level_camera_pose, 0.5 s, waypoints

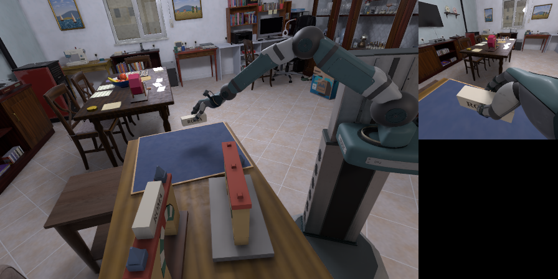R -120 451 954, -65 73 -20, -29 0 96, 31, tips 15 24 124, 20 69 125, 4 70 125. Base. Camera 589, -5 53 85, 100 9 0
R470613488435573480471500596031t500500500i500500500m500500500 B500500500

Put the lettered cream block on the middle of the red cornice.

R465578451440573468453501588016t503522494i501487496m500493498
